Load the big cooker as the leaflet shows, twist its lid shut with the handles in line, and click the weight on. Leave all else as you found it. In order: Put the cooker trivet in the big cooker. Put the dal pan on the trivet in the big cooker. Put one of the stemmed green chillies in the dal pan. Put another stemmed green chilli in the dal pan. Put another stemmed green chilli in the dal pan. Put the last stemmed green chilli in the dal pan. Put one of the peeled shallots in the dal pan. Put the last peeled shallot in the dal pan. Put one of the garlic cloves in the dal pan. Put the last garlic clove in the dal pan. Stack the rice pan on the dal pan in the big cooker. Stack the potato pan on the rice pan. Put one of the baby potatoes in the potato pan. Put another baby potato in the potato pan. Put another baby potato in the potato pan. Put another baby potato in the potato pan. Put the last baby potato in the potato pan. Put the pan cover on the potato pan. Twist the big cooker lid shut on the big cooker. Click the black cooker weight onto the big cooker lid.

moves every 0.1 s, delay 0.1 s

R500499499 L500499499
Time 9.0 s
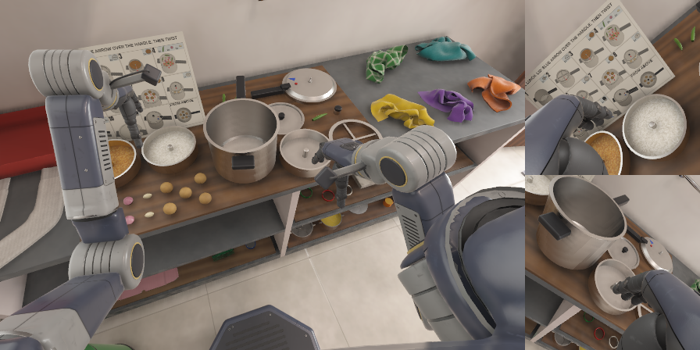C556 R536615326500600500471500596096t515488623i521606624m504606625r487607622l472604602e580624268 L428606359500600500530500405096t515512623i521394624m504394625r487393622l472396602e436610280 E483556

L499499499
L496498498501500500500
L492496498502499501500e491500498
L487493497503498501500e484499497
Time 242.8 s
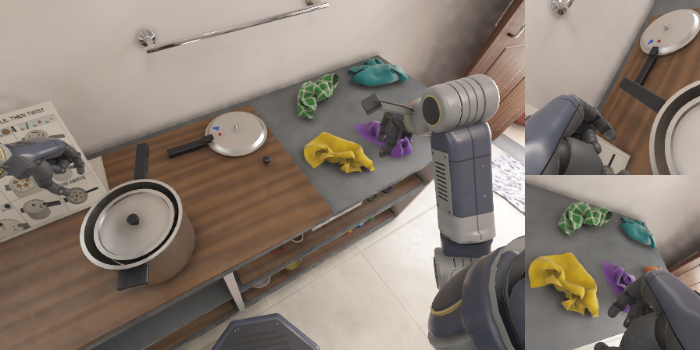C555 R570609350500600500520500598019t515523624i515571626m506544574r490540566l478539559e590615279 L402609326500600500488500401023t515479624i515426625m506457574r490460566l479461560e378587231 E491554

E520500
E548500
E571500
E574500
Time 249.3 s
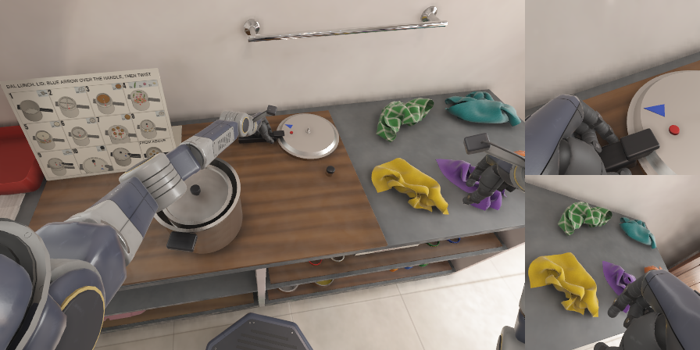C555 R606609319500600500553500585019t515523624i515571626m506544574r490540566l478539559e600615245 L508666412549587504508500400016t515477624i516435626m506457574r490460566l479461559e449599316 E512554

L499491498m500500497r500500497
L499482498t504461484i506536482m500500497r500500497l501499498
L499470499m500500497l500500498
L499462499m500500497r500500497l500500498e484490505
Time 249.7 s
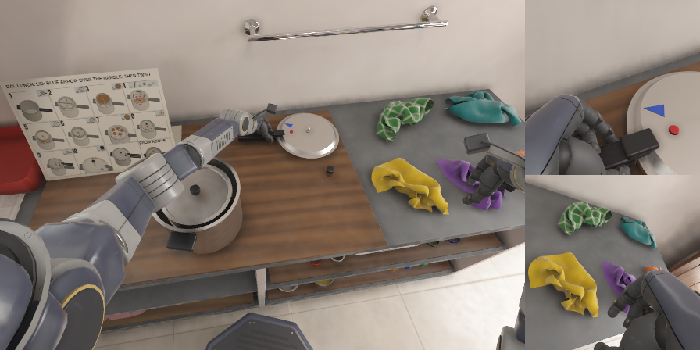C555 R606609319500600500553500585019t515523624i515571626m506544574r490540566l478539559e600615245 L507663412549587504508500400013t515474624i516436625m506457570r490460562l479461556e447599316 E512554

L499462499500501499500t505461483m500500497r500500497l500500498e486489506
L500468498e491492505
L500482498m500500497r500499497l500499498e496496502
L500491499e500498501
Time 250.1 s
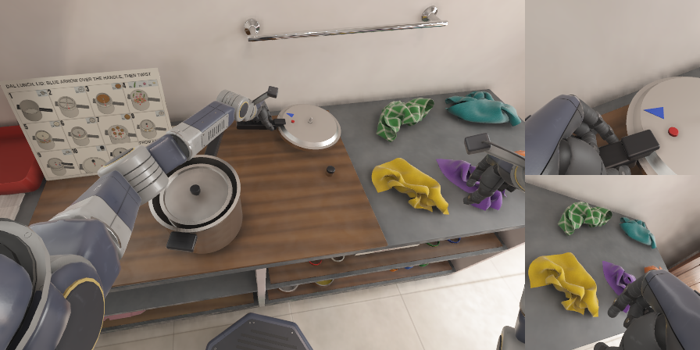C555 R606609319500600500553500585019t515523624i515571626m506544574r490540566l478539559e600615245 L507649412548588503507500400013t515474625i516436625m506456566r490460559l479460554e441595318 E512554

L499497498e501500500
Lm500499498r499499499l500499499e501500500
hold
L499497498500500497500
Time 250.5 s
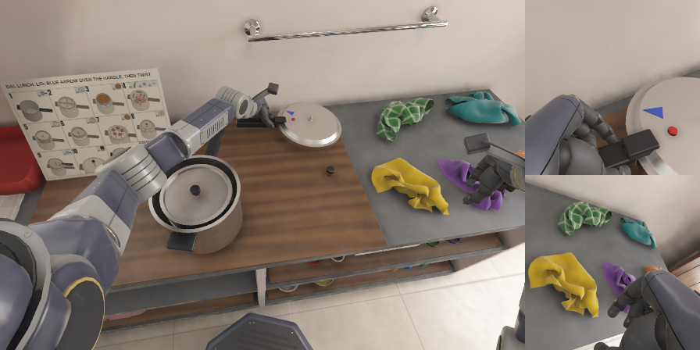C555 R606609319500600500553500585019t515523624i515571626m506544574r490540566l478539559e600615245 L507648412548588503507500400013t516474625i516436625m506456563r490459557l479459552e440595318 E512554

L498496498r500499499l500499499
L496489496501501498500
L493480493501504498500
L490471491500506498500
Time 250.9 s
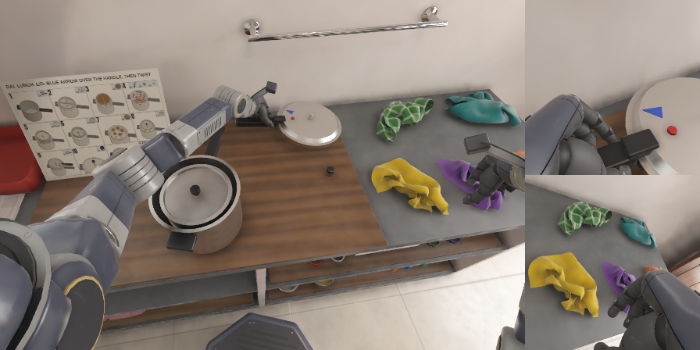C555 R606609319500600500553500585019t515523624i515571626m506544574r490540566l478539559e600615244 L506646411549587503506500400013t516474625i516436625m506455563r490458556l478458551e439595317 E512554

L488465489500507498500
L486459487500509498500e478490500
L484455485500510499500
L482452484500511499500
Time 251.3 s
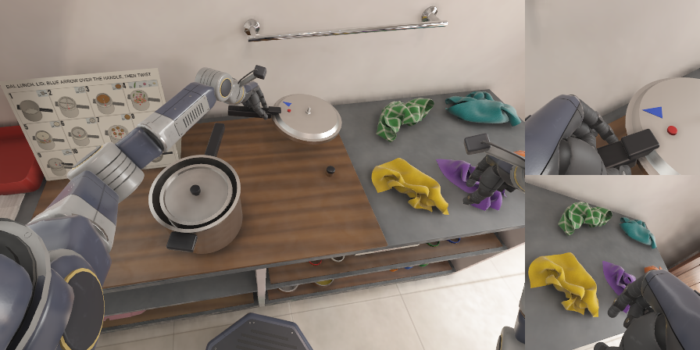C555 R606609319500600500553500585019t515523624i515571626m506544574r490540566l478539559e600615245 L501631406549587497494500400013t516474625i516436625m506455563r490458556l478458551e430593317 E512554

L480453482500513498500
L476456479500515498500
L474461477500517499500
L472469476500518499500e481490495
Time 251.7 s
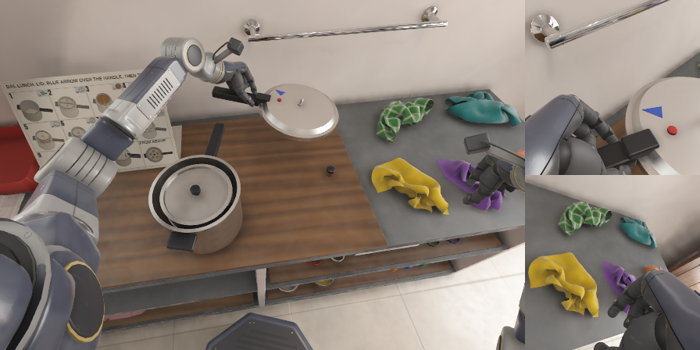C555 R606609319500600500553500585019t515523624i515571626m506544574r490540566l478539559e600615245 L492612398547588488475501403013t516474625i516436625m506455563r490458556l478458551e421588315 E512554

L472477476500518498500e483493494
L472485475500518498500e485496493
L472490475499518498500e489498494
L472495475499518499500
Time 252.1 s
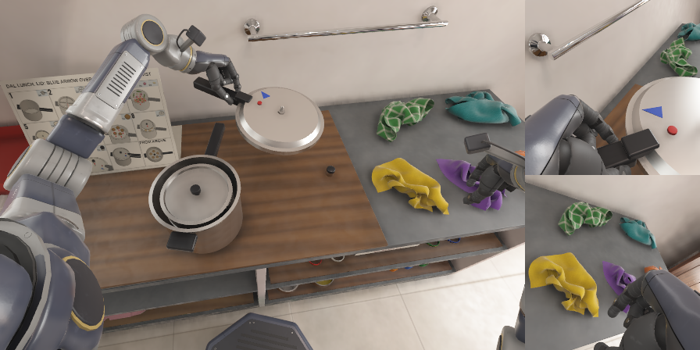C555 R606609319500600500553500585019t515523624i515571626m506544574r490540566l478539559e600615245 L479604387541588476447501415013t516474625i516436625m506455563r490458556l478458551e411585311 E512554

L473499475499518499500
L473503475499518498500
L472505476499518498500
L472506476499518499500
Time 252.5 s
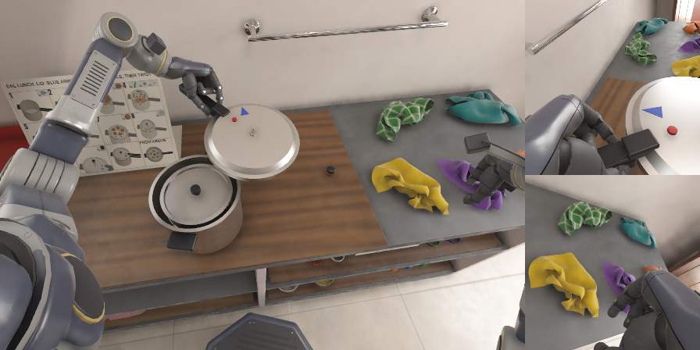C555 R606609319500600500553500585019t515523624i515571626m506544574r490540566l478539559e600615245 L468605377535588468429502430013t516474625i516436625m506455563r490458556l478458551e408587308 E512554

L473506475499518499500
L475506476499517499500
L477505477499516499500e494495498
L479504480499514499500
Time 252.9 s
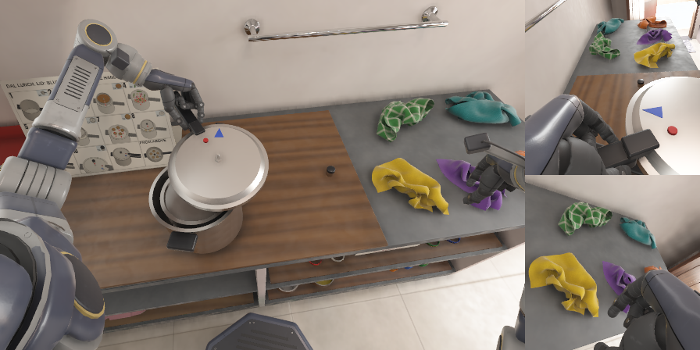C555 R606609319500600500553500585019t515523624i515571626m506544574r490540566l478539559e600615245 L456609367525588461413503450013t516474625i516436625m506455563r490458556l478458551e406588305 E512554

L483503484499511500500
L489505488498508500500
L494507492498505500500
L498504496
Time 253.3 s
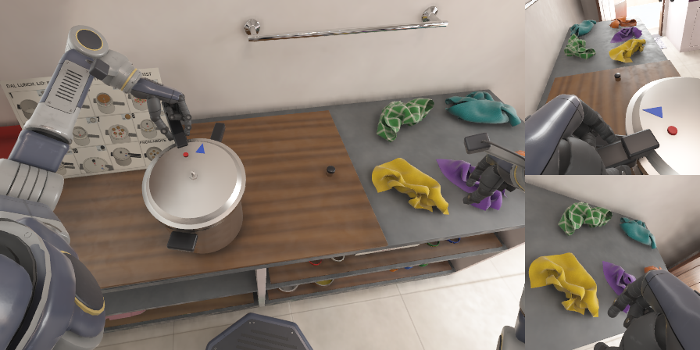C555 R606609319500600500553500585019t515523624i515571626m506544574r490540566l478539559e600615245 L450611361519588457407503464013t516474625i516436625m506455563r490458556l478458551e403587304 E512554

hold
L500498499
L500498499498500500500
hold
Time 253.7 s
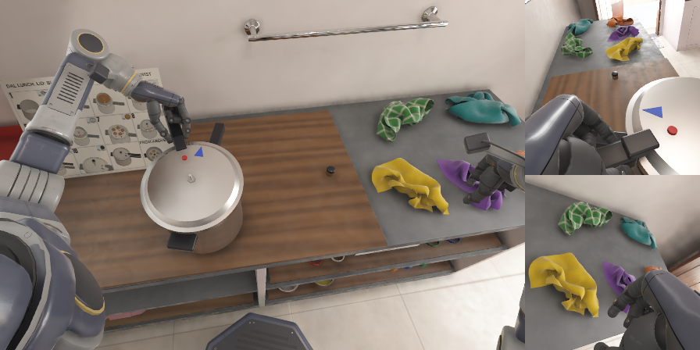C555 R606609319500600500553500585019t515523624i515571626m506544574r490540566l478539559e600615245 L449613361518588457406502465013t516474625i516436625m506455563r490458556l478458551e403588303 E512554

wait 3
L501497498
hold
L501498498
hold
Lt503461483r500499500
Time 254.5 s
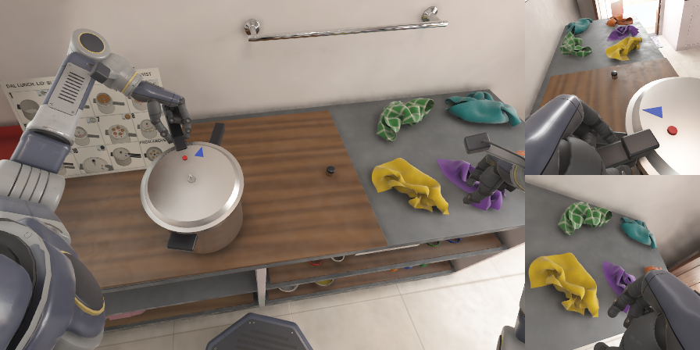C555 R606609319500600500553500585019t515523624i515571626m506544574r490540566l478539559e600615245 L449613361518588456406502465013t516474625i516436625m506455563r490458556l478458551e404588303 E512554

hold
R492501502502498500500 L501500499
R478504508506495500500 L502504499499501499500
R466507514509493500500t500505500i500495500 L501507499499502499500
R459508517510491500500 L500508499
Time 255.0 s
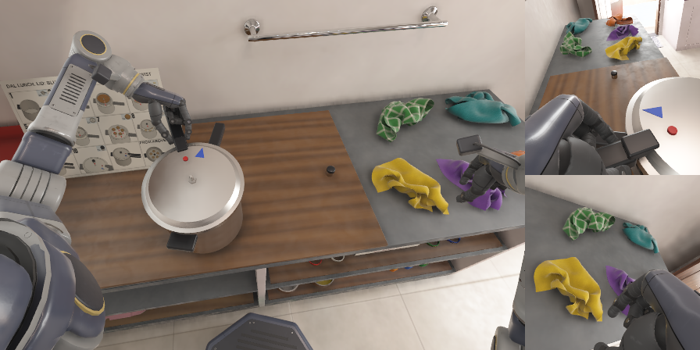C555 R602610321500600504550497587019t515523624i515571626m506544574r490540566l478539559e598617245 L450614361518588456406502465013t516474625i516436625m506455563r490457556l478458551e404588304 E512554

R455509519511489501500t500505500i500495500 L499507500
R454510519512489501500t500505500i500495500e475515492 L499504502
R454510519512489501500t500504500i500495500e475514490 L499501503499500500500
R455510520512489502500t500504500i500495500e474512490 L499499504
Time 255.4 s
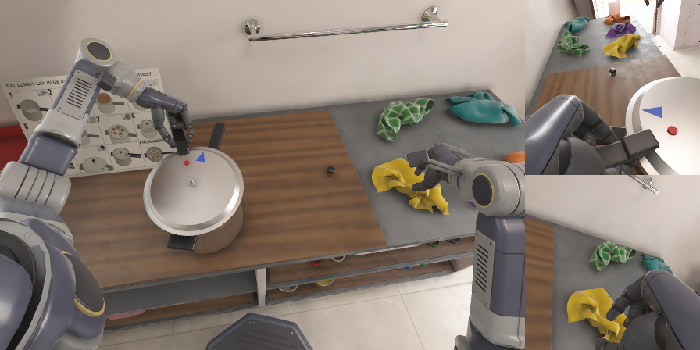C555 R583614330498598519536483592011t515529624i516565626m506544574r490540566l478539559e587624243 L449618362518588456406502467013t516474625i516436625m506455563r490457556l478458551e405589304 E512554

R455510520512488503500t500505500i500494500e474511490 L499501503
R455510520512488503500i500494500e476509491 L499506501
R455510520512488503500t500505500i501494500e479507492 L500509500
R455510520511488504500t500505500i501494500e483505494 L500509500
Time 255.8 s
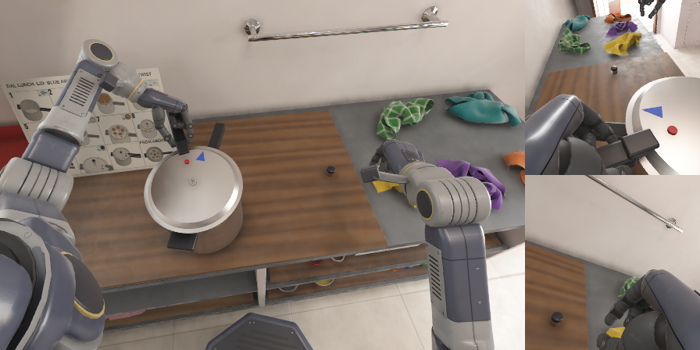C555 R562618340490593535521468592002t515534625i516559626m506544574r490540566l478539559e576629239 L449620363517588456406502467013t516474625i516436625m506455563r490457556l478458551e406589305 E512554

R456511520511488504500t500505500i501494500e488503497 L500509500
R456511520511488505500t499505500e495502500 L501508499
R456511520511487505500e502500505 L501506498
R456510521511487505500t500507498i501492498m500500499e507497511 L501504497
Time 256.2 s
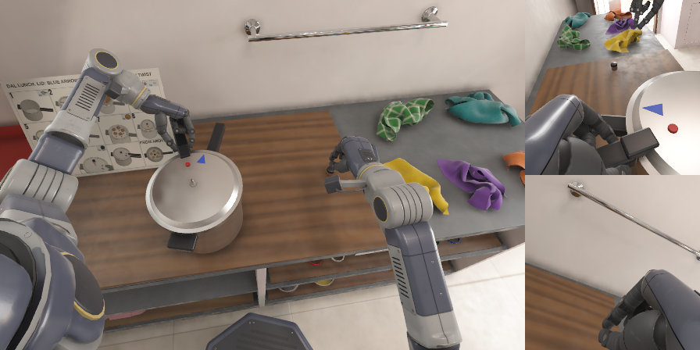C555 R542622350478586546506454588000t515539625i517552626m506544574r490540566l478539559e571630238 L449625364518588455406502466013t516474624i516436625m506455563r490457556l478458551e407590305 E512554

R456510521511487505500t501506498i501495498m500500497r500500498l501501498e512495517 L501502498
R457510521511487506500r500500497
R457511521510487506500m500500497l501500497
R457511522510486506500m500500497r500500497l500500498
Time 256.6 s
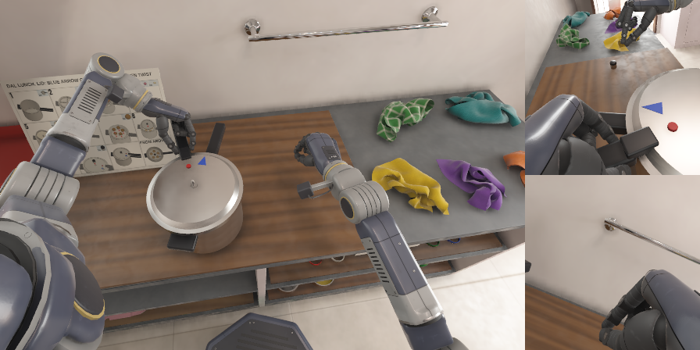C555 R522627360462576553493440580000t515540625i517551625m506544572r490540564l479540558e575628244 L449626364518588455406502466013t516474624i516436625m506455563r490457556l478458551e407591305 E512554

R457510523510486506500t500504498
R458510524510487507500r500501498l500501499
R458510523509486507500m500500499
R459510523509486507500
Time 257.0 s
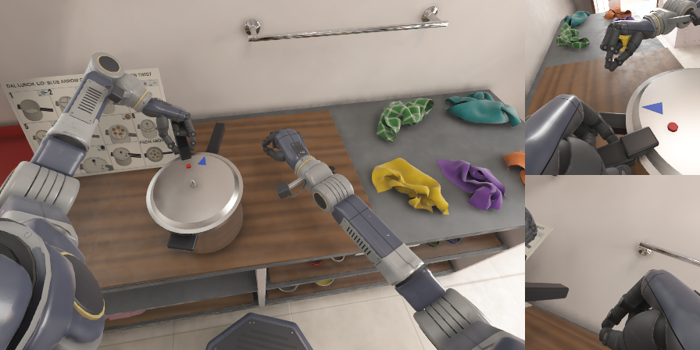C555 R501632370444564553484429568000t515540624i517551625m506544569r490540562l479540556e581621262 L449626364518588455406502466013t516474624i516436625m506455563r490457556l478458551e407591305 E512554

R462508523508488506500t500504499
R466506520507489506500i500496499
R476502513505492504500
R490499505503497502500
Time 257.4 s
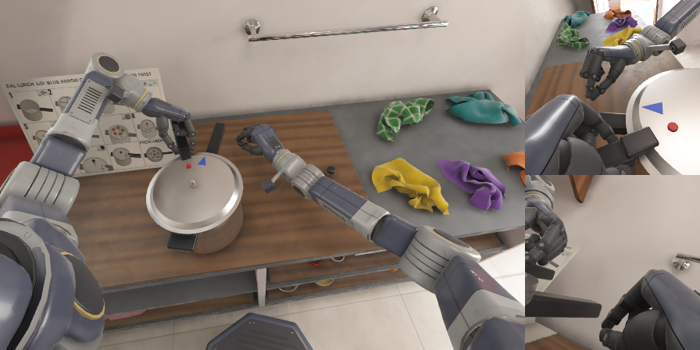C555 R483636379429552548478420556000t515540624i517551625m506544568r490541561l479540555e573608285 L449626363518588455406502466013t516474624i516436625m506455563r490457556l478458551e407591304 E512554

Lt501462483i506536482
hold
R501498499500500500500
hold
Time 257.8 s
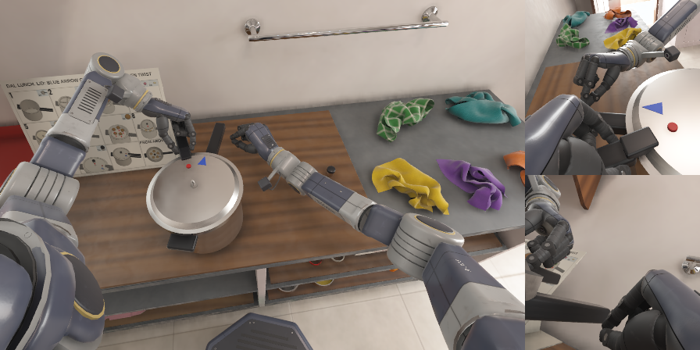C555 R480636380427550547478418553000t515540624i517551626m506544568r490541561l479540555e569606288 L449626363518588455406502466013t516474624i516436625m506455563r490457556l478458551e407591304 E512554

Rt500503499
R498499499i501496499
R493499500
R489499500
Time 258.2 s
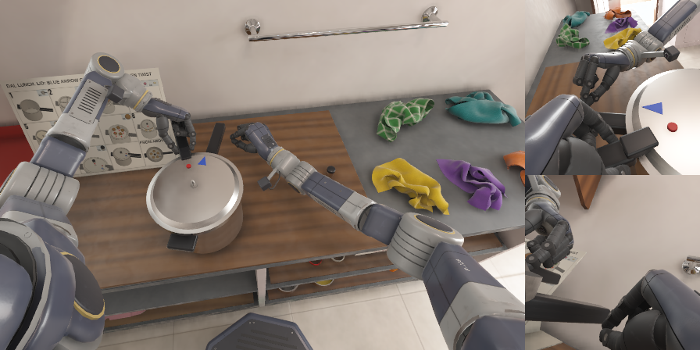C555 R480636381427550547478418553000t515540624i517551626m506544568r490541561l479540555e569606288 L449626363518588455406502466013t515474624i516436625m506455563r490457556l478458551e407591305 E512554

R488499500
R491499500t501504498 L502499499501501500500
R496499499 L504499499502503500500
R499499498i501498499 L506499500502505501500
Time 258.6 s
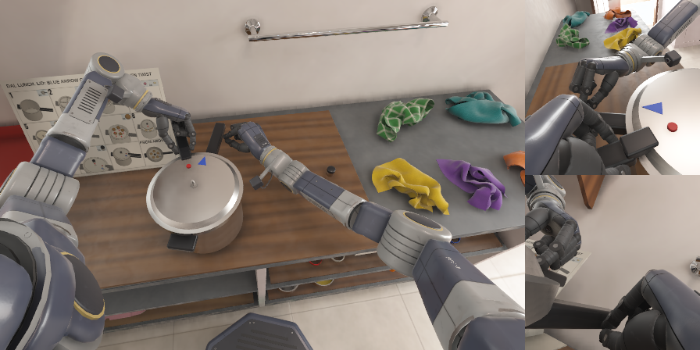C555 R475636381427550547478418553000t515539624i517550625m506544568r490541561l479540555e565606289 L449626363517588456406502467013t516474624i516436625m506455563r490457556l478458551e407591305 E512554

L507499500503506501500
L508499500504506501500
Rt500504499 L508498500504506501500
Ri500500499 L509498500504507501500
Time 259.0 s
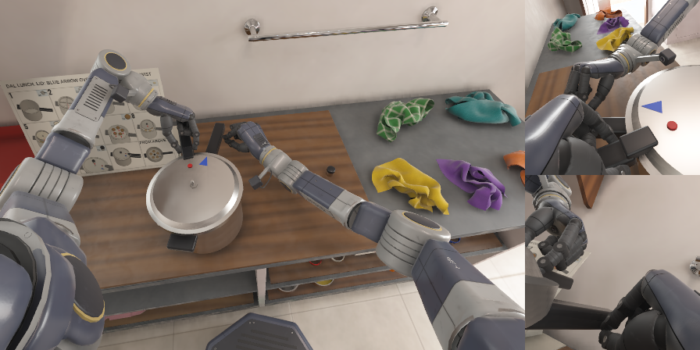C555 R475636381427550547478418553000t515538624i518548625m506544568r490541561l479540555e564606289 L451626364513590458403502474013t516474624i515436625m506455563r490457556l478458551e409590306 E512554

Ri500501500 L510499500503507500500
Rt500505498 L510498500503507500500
L510498500504507500500
L510498499504506500500
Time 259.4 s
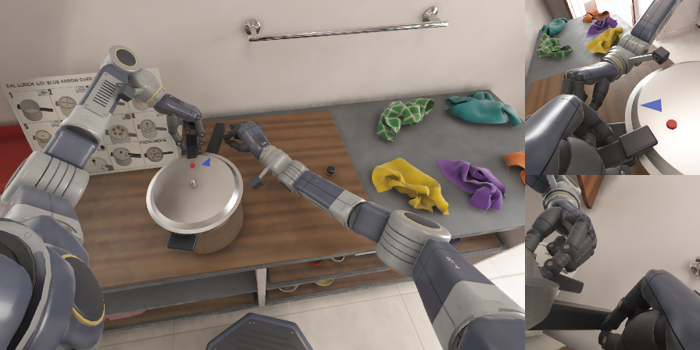C555 R475636381427550547478418553000t515537624i518548625m506544568r490541561l479540555e565606289 L455626365508592461401502484013t516474624i515436625m506455563r490457556l478458551e411589309 E512554

L510498499504506500500
Rt500504498 L510498499504507500500
Ri500502500 L511498498504507500500
Ri500502500 L511498498504507500500
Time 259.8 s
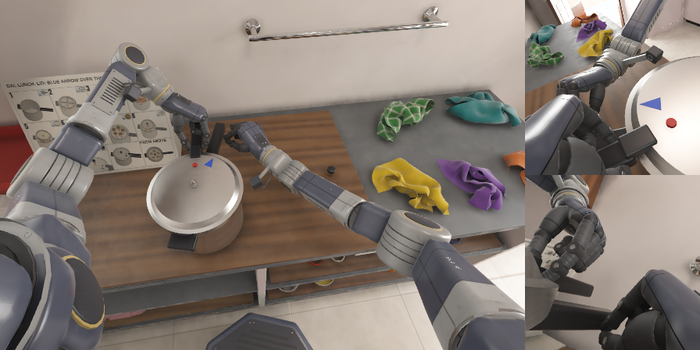C555 R475636381427550547478418553000t515537624i518548625m506544568r490541561l479540555e565606289 L458626365504594466400502493013t516474624i515436625m506455563r490457556l478458551e413589310 E512554

Ri500502500 L511498498504507500500
L511498498504507499500t501460482i506534483
L511498497504507499500e503497503
L512498497504507499500e503497503
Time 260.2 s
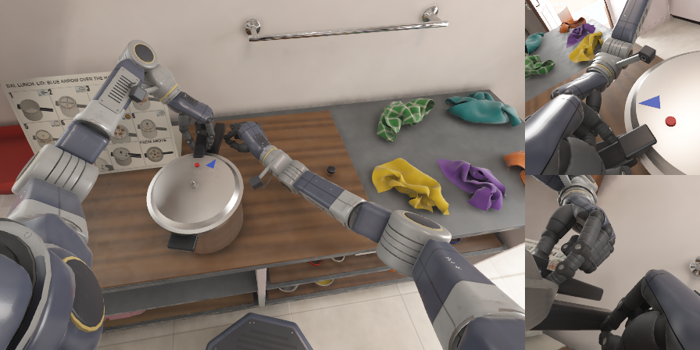C555 R475636381427550547478418553000t515537623i518548624m506544568r490541561l479540555e565606289 L461626365501596471400502503014t516475624i516437625m506456563r490457556l478458551e415588311 E512554

Rt500504499i500503500 L512498497504507499500e504498503
Ri500503500 L512498496504507499500
Ri500503500 L512498496504508499500
L512498496504508499500
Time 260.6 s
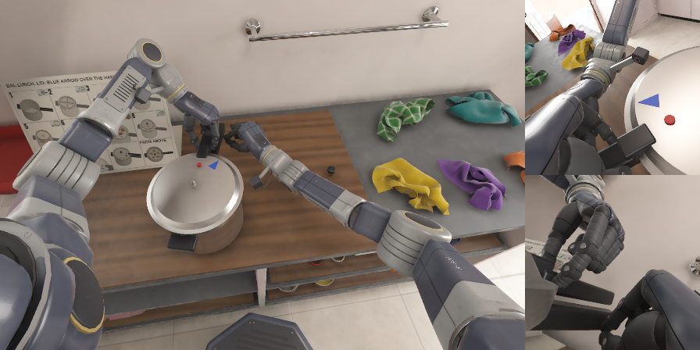C555 R475636381427550547478418553000t514536623i518548624m506544568r490541561l479540555e565606289 L464626365499597476401502512014t516475624i516437625m506456563r490457556l478458551e415587312 E512554

L512498496504507499500
L511498496504506499500
L509498496503505498500
L508498496502504498500
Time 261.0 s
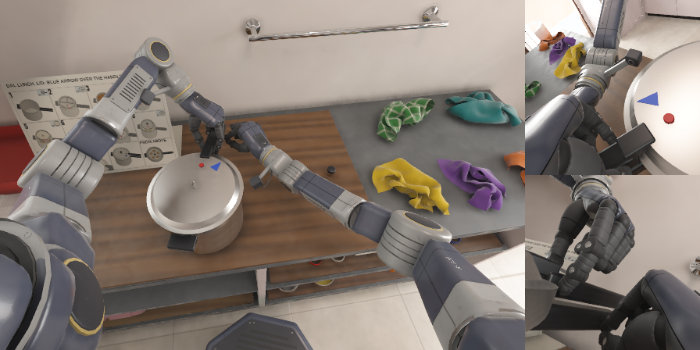C555 R475636381427550547478418553000t514536624i518548624m506544568r490541561l479540555e565606289 L467626364497598481402502522014t516476625i516437625m506456563r490457556l478458551e417587313 E512554

L509498496502504499500
L509498496502504499500i505531484
L510498495502504498500
hold
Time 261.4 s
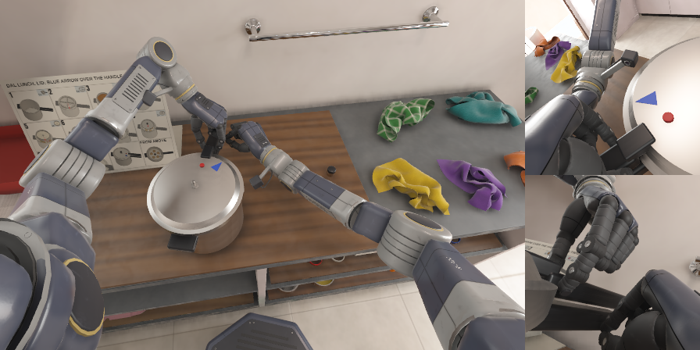C555 R476636381427550547478418553000t514536624i518547624m506544568r490541561l479540555e566606289 L468626364497599484404501526015t518478625i516440625m506456563r490457556l478458551e417588313 E512554

Rt500504499i500504501 Li505528486
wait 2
L505497497500501499500
R499500497 L503499498500501500500t498465488i504521491
R505500497t500503498 L503499498t499488498i502508498
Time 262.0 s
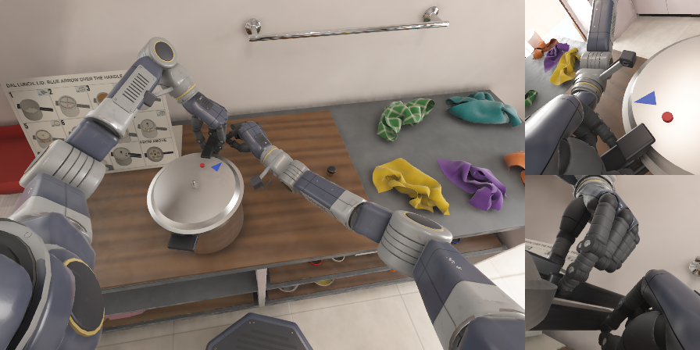C555 R476636381427550547478418553000t514536624i518548624m506544568r490541561l479540555e566606289 L468626364497599485404501527016t518479625i516440624m506456563r490457556l478458551e417588313 E512554

R511499496 Lt500501500i500500499
R515499497i500503500 Lt500503500i499499500
R513499497t500503499i500503500 Lt499503500i499497500
R508499497i500503500 L501500498t499503499i499496500
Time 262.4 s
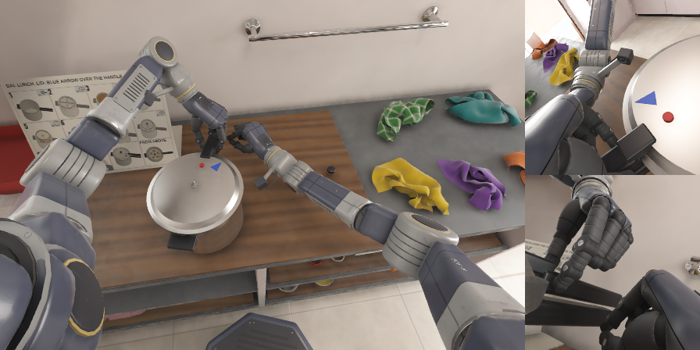C555 R479636381427550547478418553000t514537623i518548625m506544568r490541561l479540555e568606288 L468626364497599485404501528020t518482625i516439624m506455563r490457556l478458551e417587313 E512554

R503499498i500503500 Lt498502499i499490500m500501505r500500503l500502504
Ri500503500 Lt497500499i499490500m500501504r500501504l500501503
Ri500502500 Lt497498500i500492501m500501508r500502507l501502506
R502497499i500503500 L500497498t498496500i500496501m500500506l500500503
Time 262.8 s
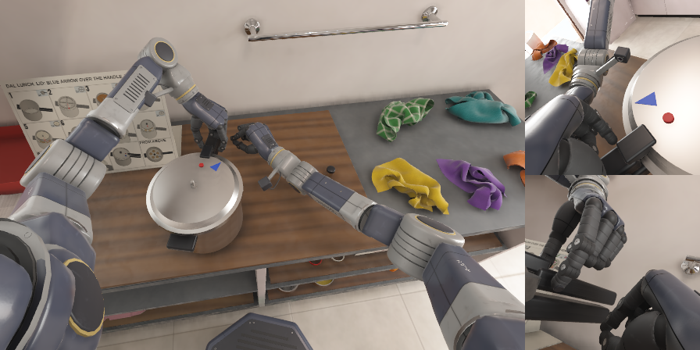C555 R481636380427550547478418553000t514537623i518548625m506544568r490541561l479540555e569606288 L468627364497599485404502528027t517485624i515430625m506456566r490458559l478459553e417588313 E512554

R509491498498502498500t500497501i499509502m500500501r500500501l500500501 L501488498m500500506r500499503l500500503
R516484497495504496500t500486501i498523503m500499504r500500502l500500502 L500477498501498500500t500497500i500499500m500500504r500500502l500500502
R525477496493506494500t500479501i498529502m500500505r499501503l500500503 L495470498501494500500t500497500r500500502
R531474495491508492500i497527500m500500505r500500502l500500502 L488467498501488500500t500498500r500501503e484490495
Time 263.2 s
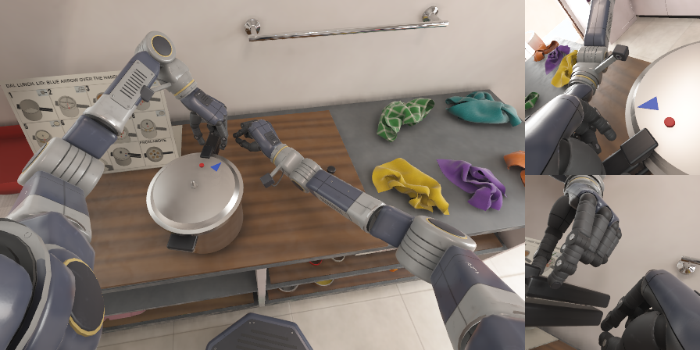C555 R484633380430554547477421557000t514533623i518554626m506544570r490541562l479540556e575606286 L468622364497599485404502527026t515482624i515426625m506457573r490458563l478460557e416586313 E512554

R535475494489509491500t500491500i498515498r500500502l500500502 L484466497501484500500r500501501l500500501e480491491
R536480494489509490500i499503498 L481467497501482500500r500501501e480493488
R537487495489508490500r500499501l500499501 L481469498501482500500l500501501
R538494496488508490500t500501500i500497499r500499501 L481472498501482500500l501501501
